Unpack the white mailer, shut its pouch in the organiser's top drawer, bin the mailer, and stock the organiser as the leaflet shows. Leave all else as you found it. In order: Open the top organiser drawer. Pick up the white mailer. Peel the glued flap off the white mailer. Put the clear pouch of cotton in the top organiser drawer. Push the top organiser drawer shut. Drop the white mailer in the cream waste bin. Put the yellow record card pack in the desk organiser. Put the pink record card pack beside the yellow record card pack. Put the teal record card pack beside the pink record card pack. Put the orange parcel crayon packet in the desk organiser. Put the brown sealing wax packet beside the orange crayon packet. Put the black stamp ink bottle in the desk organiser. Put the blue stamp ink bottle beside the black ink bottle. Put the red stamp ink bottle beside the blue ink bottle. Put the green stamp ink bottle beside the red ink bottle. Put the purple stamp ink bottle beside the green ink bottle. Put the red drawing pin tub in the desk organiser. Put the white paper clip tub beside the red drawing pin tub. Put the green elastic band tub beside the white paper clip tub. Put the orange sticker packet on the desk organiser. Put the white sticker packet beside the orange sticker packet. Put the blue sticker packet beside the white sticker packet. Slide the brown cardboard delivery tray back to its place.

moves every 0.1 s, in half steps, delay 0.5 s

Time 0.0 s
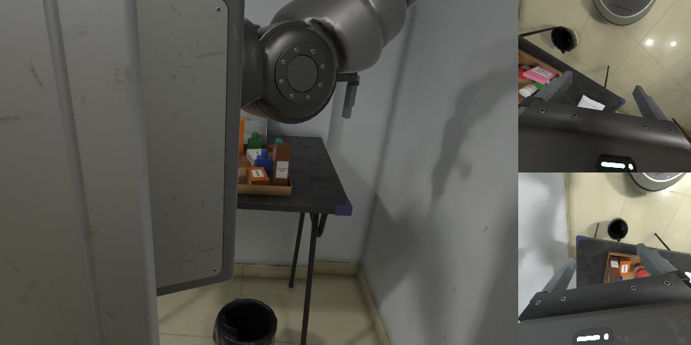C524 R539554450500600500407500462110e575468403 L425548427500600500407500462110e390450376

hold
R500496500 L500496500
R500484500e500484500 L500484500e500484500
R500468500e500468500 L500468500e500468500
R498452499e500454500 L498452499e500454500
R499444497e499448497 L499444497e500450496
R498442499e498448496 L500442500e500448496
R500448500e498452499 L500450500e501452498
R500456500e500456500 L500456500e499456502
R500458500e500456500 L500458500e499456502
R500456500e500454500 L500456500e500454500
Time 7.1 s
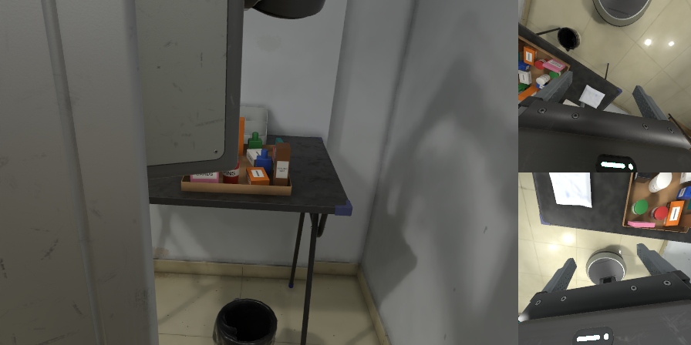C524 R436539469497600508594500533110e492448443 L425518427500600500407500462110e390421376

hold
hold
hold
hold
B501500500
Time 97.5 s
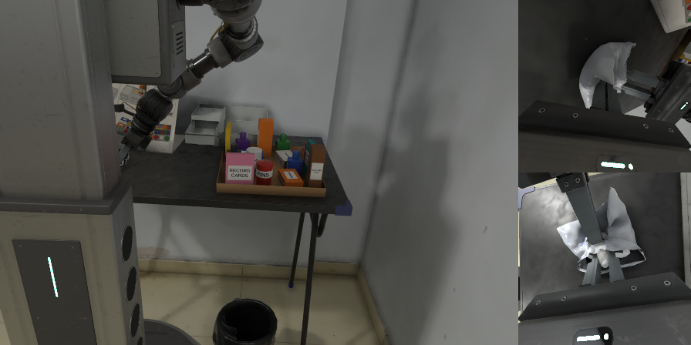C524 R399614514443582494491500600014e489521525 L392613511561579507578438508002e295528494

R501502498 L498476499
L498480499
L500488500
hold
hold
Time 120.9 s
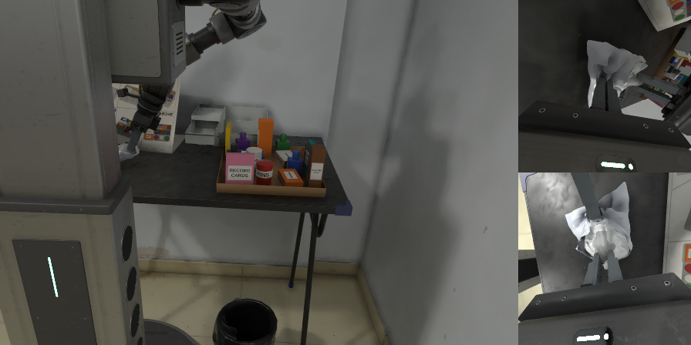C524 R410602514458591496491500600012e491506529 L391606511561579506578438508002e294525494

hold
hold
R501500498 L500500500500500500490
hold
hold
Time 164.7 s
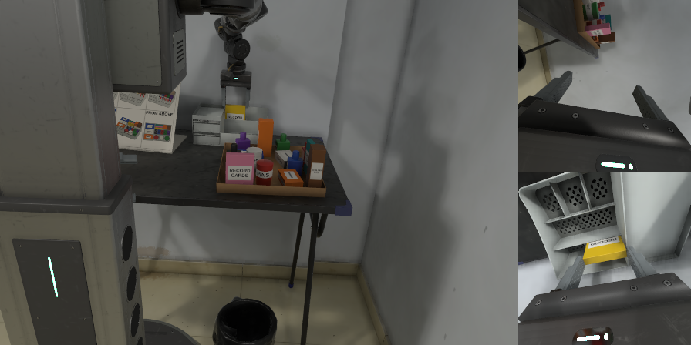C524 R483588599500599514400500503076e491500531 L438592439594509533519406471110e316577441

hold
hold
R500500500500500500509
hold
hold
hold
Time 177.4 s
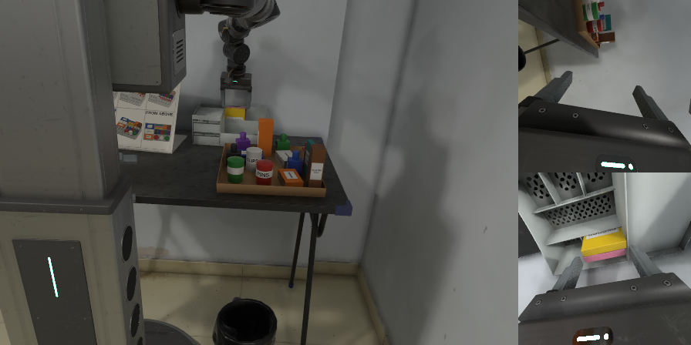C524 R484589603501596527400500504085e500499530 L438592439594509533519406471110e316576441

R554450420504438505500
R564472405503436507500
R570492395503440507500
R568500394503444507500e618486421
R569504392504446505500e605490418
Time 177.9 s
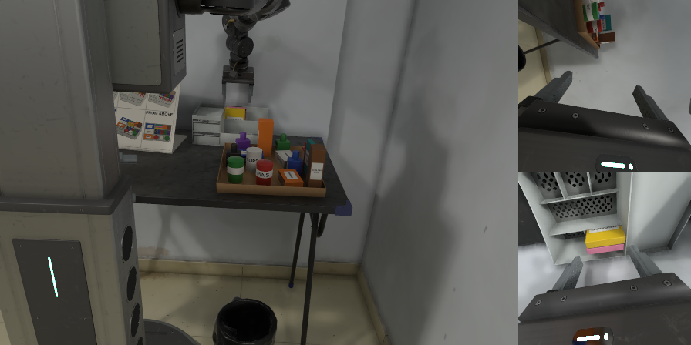C524 R485582601496596527401499489085e509492528 L438592439594509533519406471110e316576441

R571506394504448505500
R571506394502448504500e587508413
R571506394501448506500e579518411
R571506394501448506500e570524410
R572506392502448504500
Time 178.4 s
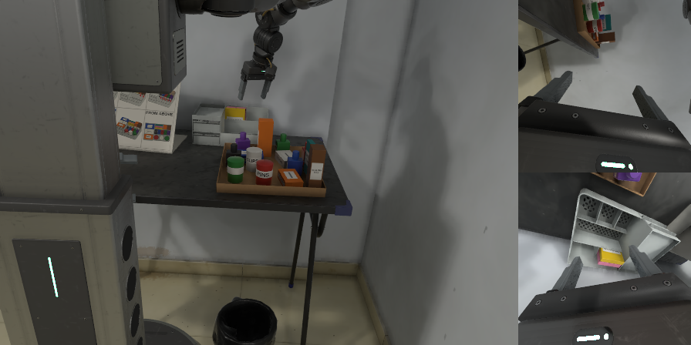C524 R500575579479595524418497442085e542483512 L438592439594509533519406471110e316576441

R572506392502446504500
R571506394504446505500
R572506396504446505500
R572506396502446504500e531516430
R566506402502444504500e522518443
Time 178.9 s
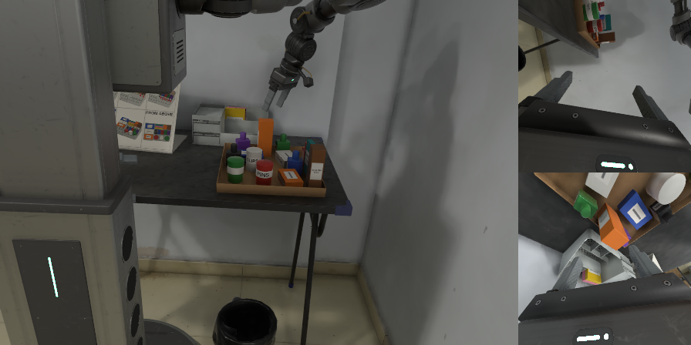C524 R517576553466593515451496413085e563485491 L438592439594509533519406471110e316577441

R559508412502444504500e514514459
R548512429502462504500
R536516447500482500500
R522512469
R509504489
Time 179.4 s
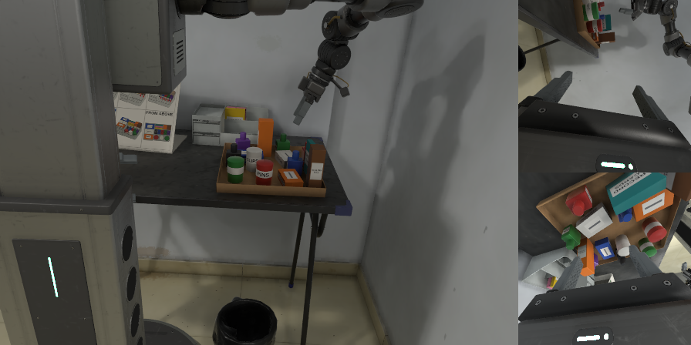C524 R535578527459591501495499400085e574487470 L438592439594509533519406471110e316577441

hold
hold
hold
hold
R500520500500504500500
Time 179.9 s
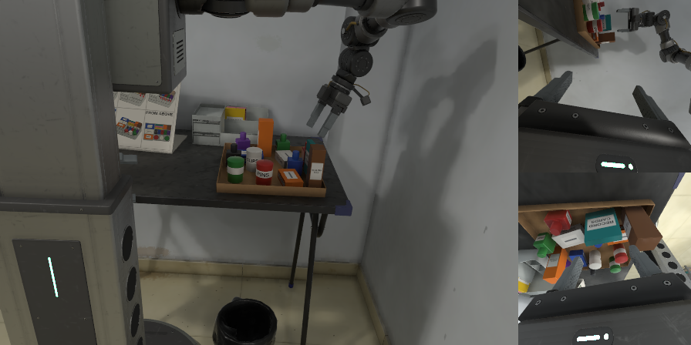C524 R546580511458591491521500402085e577490461 L438592439594509533519406471110e316577441

R499540502500506500500
R499552502500506500500
R501546503500506500500
R500530500
hold
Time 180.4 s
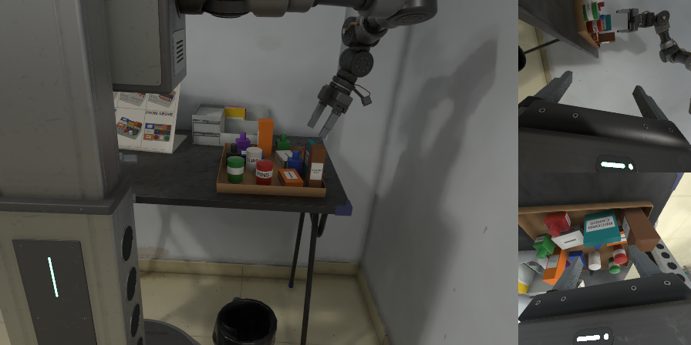C524 R546581511459591491521500402085e577490461 L438592439594509533519406471110e316577441

hold
R500498500502500501497
hold
R500500500500500500500
R499500502500500500497
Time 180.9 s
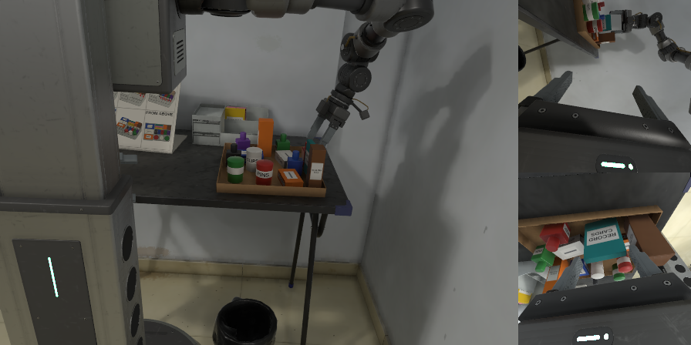C524 R546591511458591492517500401085e577493464 L438592439594509533519406471110e316577441

hold
R500498500500500500497
hold
R500500500500500500497
hold
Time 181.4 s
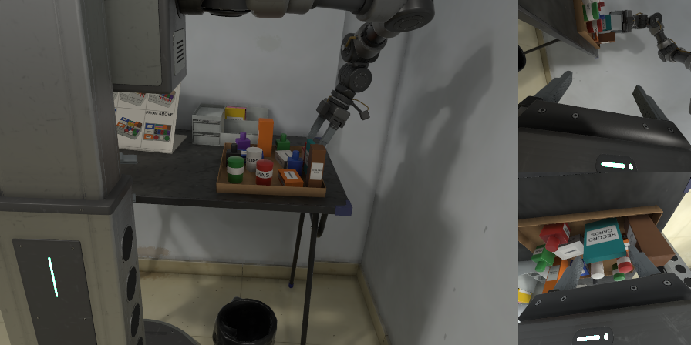C524 R546591511458590493517500401079e577493463 L438592439594509533519406471110e316577441

hold
R500494500500502500500
R499472502500510500500
R498442506500520500500
R495416516500530500500
R490402527500538500500
R483406544500542500500
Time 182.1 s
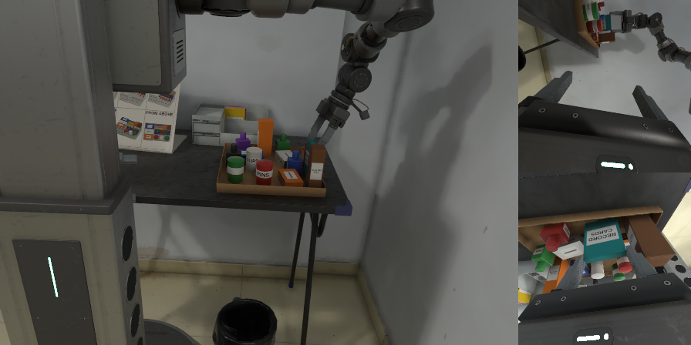C524 R546591511458590493517500401076e577493463 L438592439594509533519406471110e316577441

R479418558500542500500
R474434574500542500500
R469444589500542500500
R464454603500542500500
R460462610499542502500
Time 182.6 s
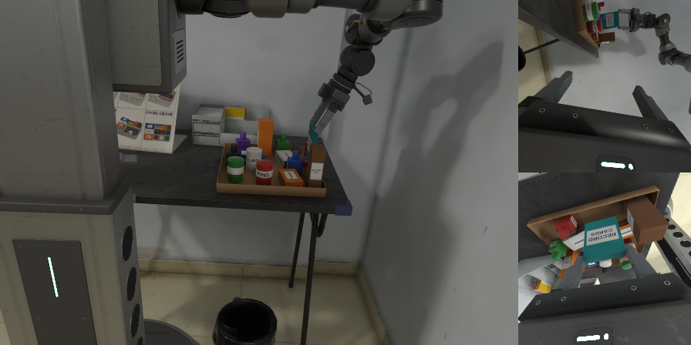C524 R545576514458591501498500400076e579491456 L438592439594509533519406471110e316577441

R456470612500542500500e472476580
R452474612500542500500e465472584
R447476608500542500500
R444480602500542500500
R438484596503542499500
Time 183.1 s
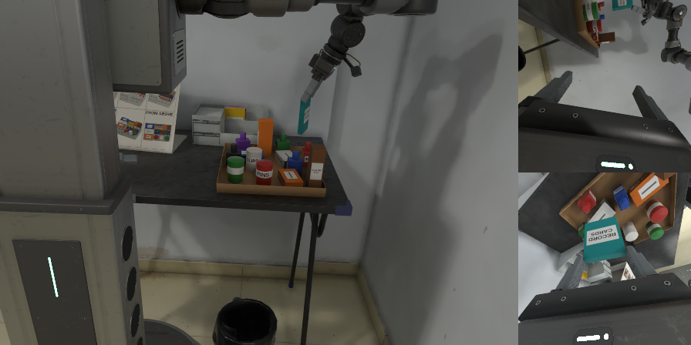C524 R539560533461591516463500407076e577487462 L438592439594509533519406471110e316577441

R438490589503542499500
R434494584502542501500
R431496581500542500500
R425498583500542500500
R425500580500542500500e415488583
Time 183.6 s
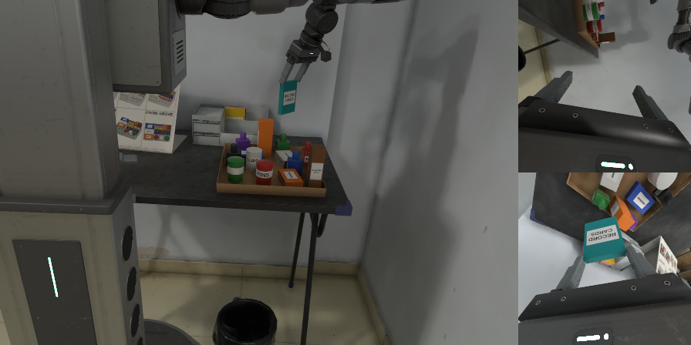C524 R527554559469591528433499426076e568482482 L438592439594509533519406471110e316577441

R425500580500544500500
R430498576501542498500
R434502569501542498500
R439506565502542501500
R445514560502538501500
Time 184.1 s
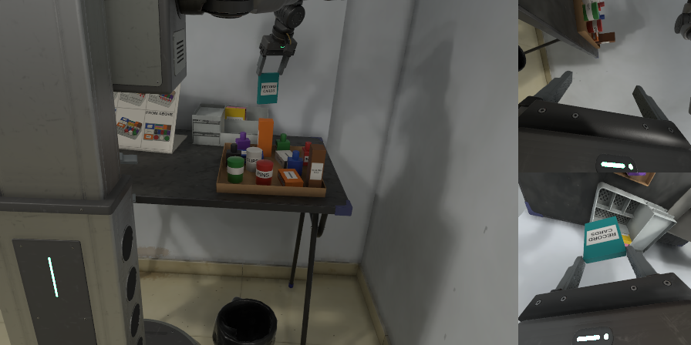C524 R510552580481591537411500454076e554480502 L438592439594509533519406471110e316577441

R449524553500532500500
R462536540501518498500
R474542526
R490530512
hold
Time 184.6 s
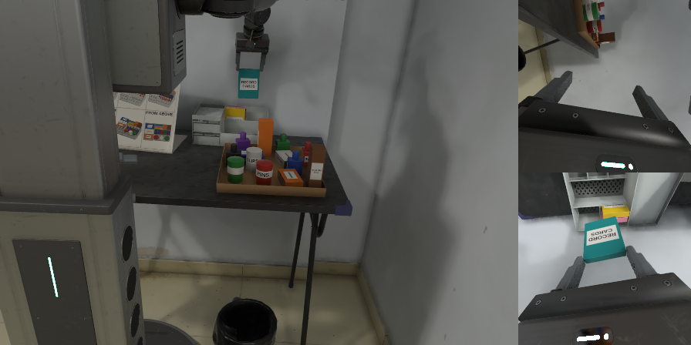C524 R493553599495591542401500489076e530480520 L438592439594509533519406471110e316577441

hold
R499498497500500500500
hold
R500502500
R500510500503500499500
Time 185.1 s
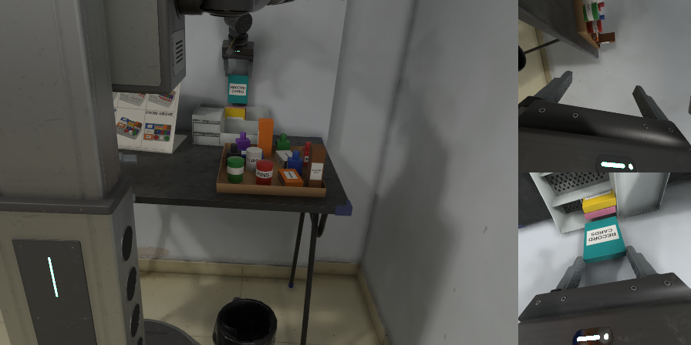C524 R485561608501591542400500503076e514486527 L438592439594509533519406471110e316577441

R498522499
R498532499
R497540501
R494544501
R494550498e491528503
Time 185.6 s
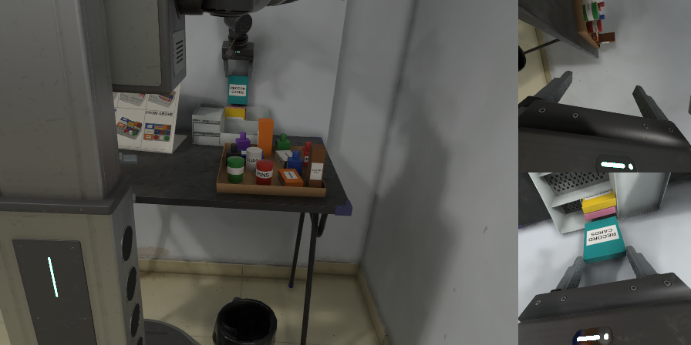C524 R485561608501591542400500503076e514486527 L438592439594509533519406471110e316577441

R496552500e493528500
R501556498e492530502
R501558498
R501554498
R500544500
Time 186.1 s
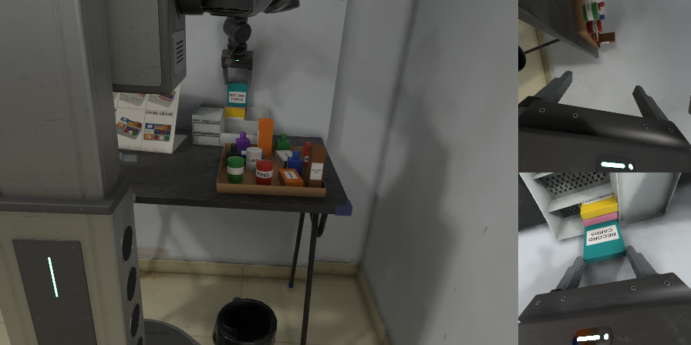C524 R484569608502590543400500503076e513491527 L438592439594509533519406471110e316577441

R500532500
R500524500
R500516500
hold
R500500500
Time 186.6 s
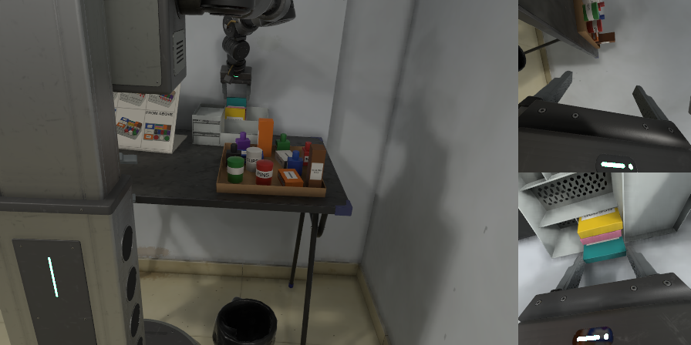C524 R484583608502590543400500503076e511499527 L438592439594509533519406471110e316577441

hold
hold
R500500500500500500509
hold
hold
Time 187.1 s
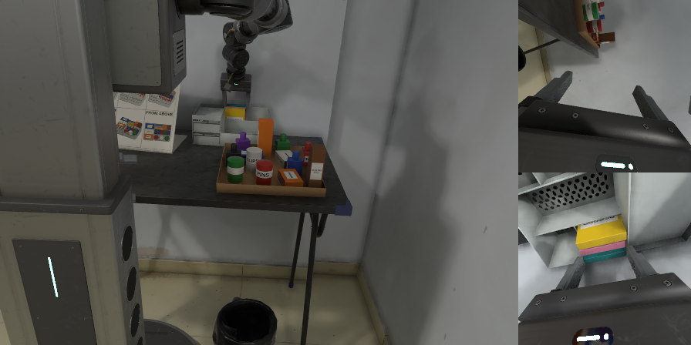C524 R484589608502590543400500503076e510503527 L438592439594509533519406471110e316577441

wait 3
R500496500
R501482498500490500500
R502462494498476499500
R510444478495458497500
R516438460493444496497e567442481
R527446439494428494500e587436468
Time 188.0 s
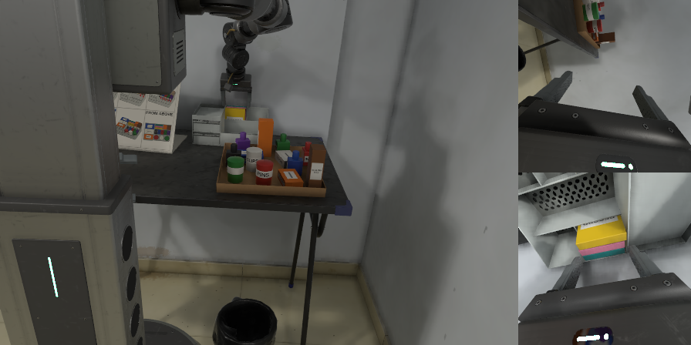C524 R484589608502590543400501503085e510503527 L438592439594509533519406471110e316577441

R537464421493420493500
R547480402491416492497
R553494389490416493500
R557502382490418493497
R559504383492420495500
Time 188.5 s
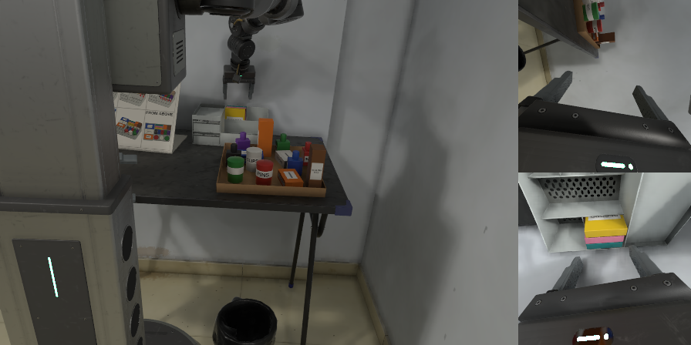C524 R485579604493591541402502479085e519495525 L438592439594509533519406471110e316577441

R559506383493420493497e558474451
R558508388491420492500
R548506407490424493497
R539508425492434495500e519498481
R531512441495460497497
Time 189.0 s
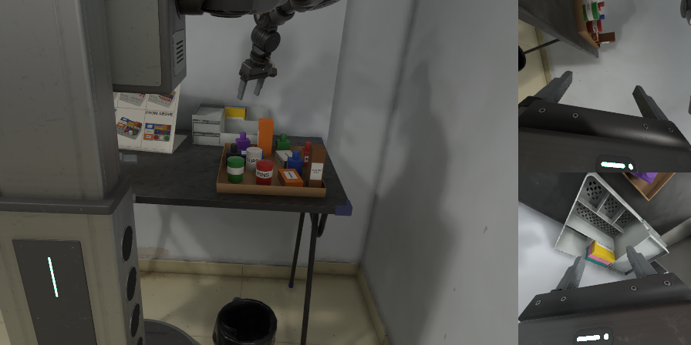C524 R496574581476594524438504422076e540485514 L438592439594509533519406471110e316577441

R528516449
R519510467498496499497
hold
R499500497500500500497
hold
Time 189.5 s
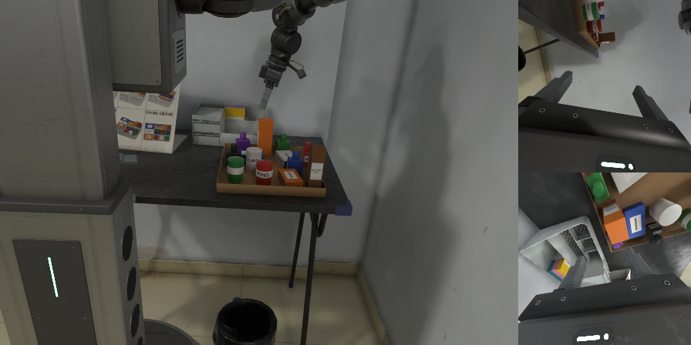C524 R509576557473596502497501400070e551481505 L438592439594509533519406471110e316576441

R499500502500500500497
R500500500500500500500
R500500500500500500497
R500512500
R499532502500498500500
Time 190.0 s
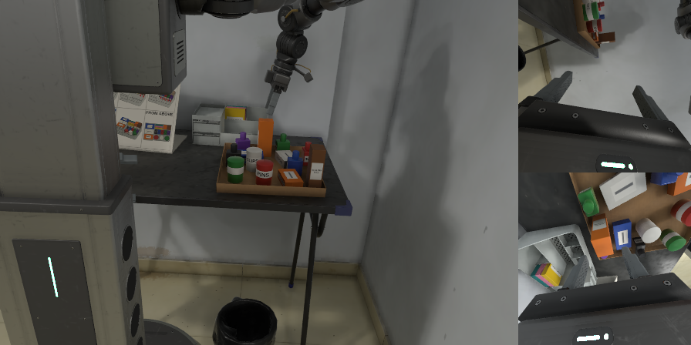C524 R513578550474597499504500400061e555482501 L438592439594509533519406471110e316577441

R498548503500496500500
R498552503500496500497
R499538502
R500518500500498500497
hold
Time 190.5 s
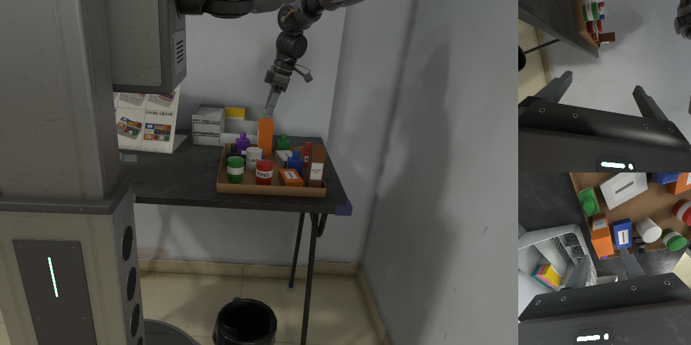C524 R512578550474597499504500400055e555482501 L438592439594509533519406471110e316577441

R500498500500500500497
hold
R500500500501500498497
R500500500
R500500500500500500497
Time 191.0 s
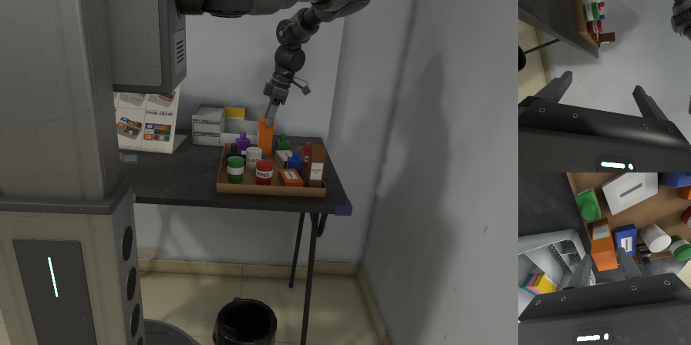C524 R512588550474596498507500400049e553488503 L438592439594509533519406471110e316577441

hold
R500500500500500500497
hold
R500500500500500500497
hold
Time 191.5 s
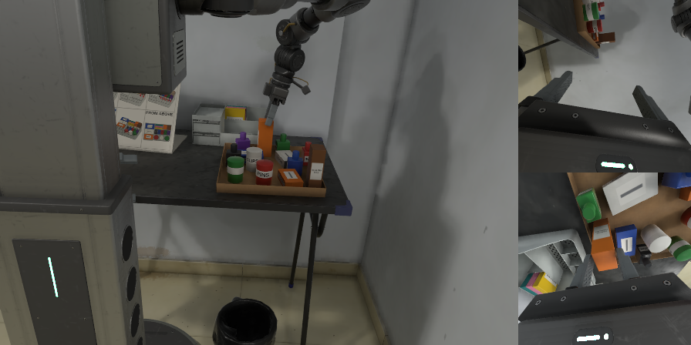C524 R512588550475597498507500400043e553488503 L438592439594509533519406471110e316577441

hold
R499488502500508500500
R498470503500520500500
R498446511500536500500
R496430517500550500500
R493420533500564500500e508466488
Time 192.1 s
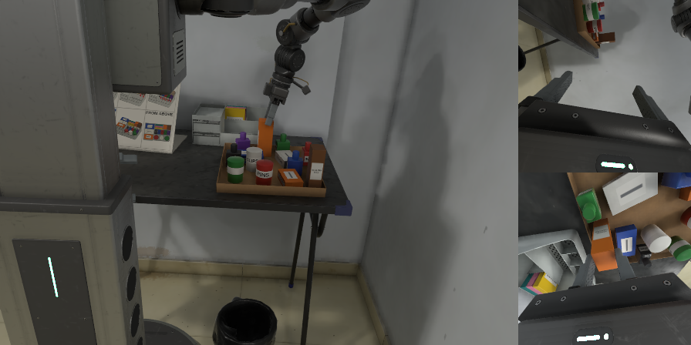C524 R512588551474597498507500400037e553488503 L438592439594509533519406471110e316577441

R489420550500576500500e494466501
R484428573500584500500e478470519
R481442585500584500500e464480534
R477454602500584500500e442484553
R475466612500584500500e425490564
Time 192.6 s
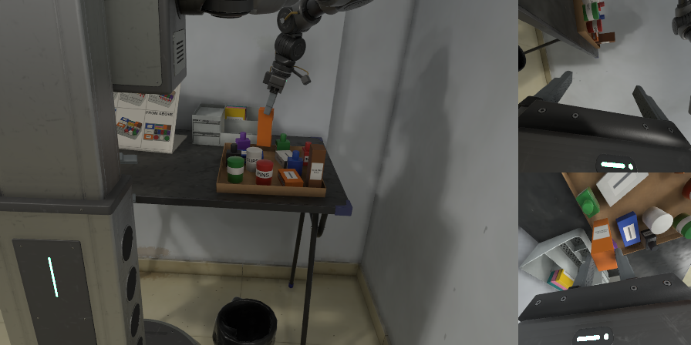C524 R512577553475597505480500402037e556485500 L438592439594509533519406471110e316577441

R474474614500586500500e408496572
R476478608500584500500e401498569
R481482592501578498500
R485486571503568499500
R488494556503548499500
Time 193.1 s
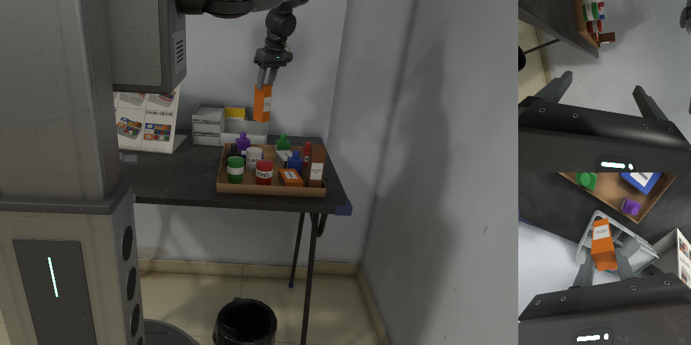C524 R508562573484597520422500437037e549478506 L438592439594509533519406471110e316577441

R489500555500526500500
R490502541500508500500
R493502522
R500500504
hold
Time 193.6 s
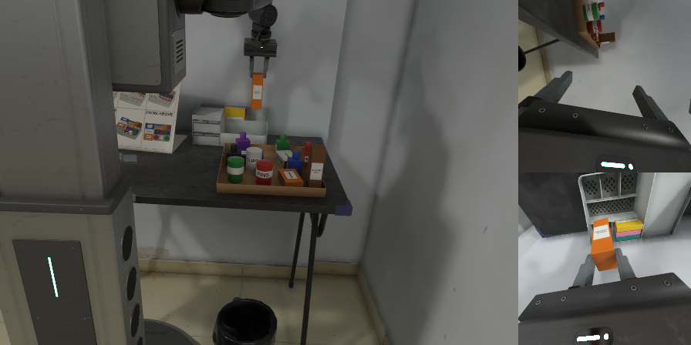C524 R503558595499597526400500497037e527478521 L437592439594509533519406471110e316576441

hold
R500508500501500498500
R498518499
R499528497501498498500
R501534498
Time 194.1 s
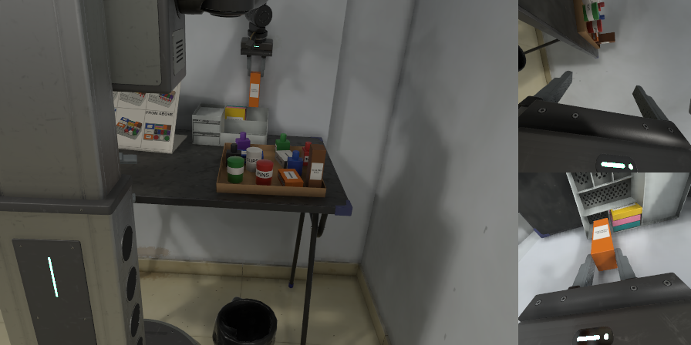C524 R501558602501597525400500504037e515480526 L438592439594509533519406471110e316576441

R502538504
R502542508
R500548507
R499552502
R498560499
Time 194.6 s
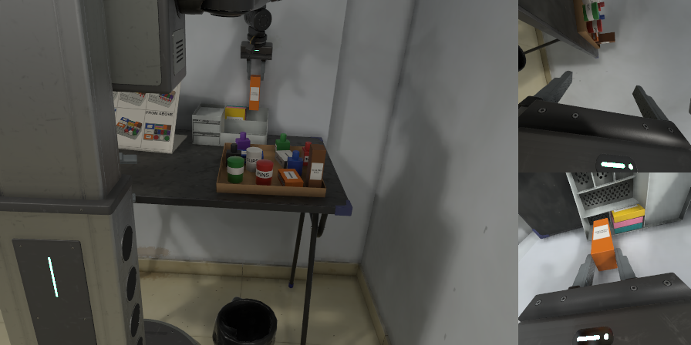C524 R501562602501596526400501503037e516482526 L438592439594509533519406471110e316576441

R497564498
R492562497
R491552499
R491536499
R496520500
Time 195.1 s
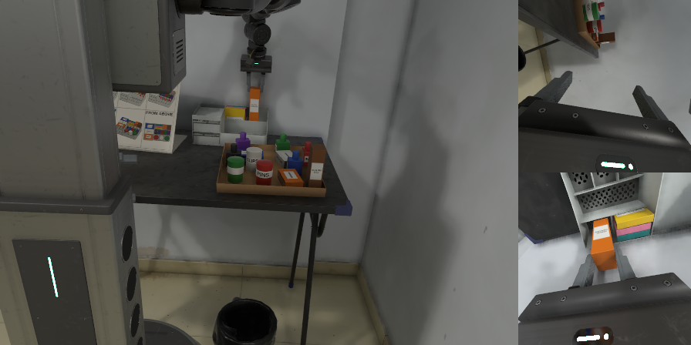C524 R501574603501597526400501503037e514490527 L438592439594509533519406471110e316576441

R498508499
hold
hold
hold
hold
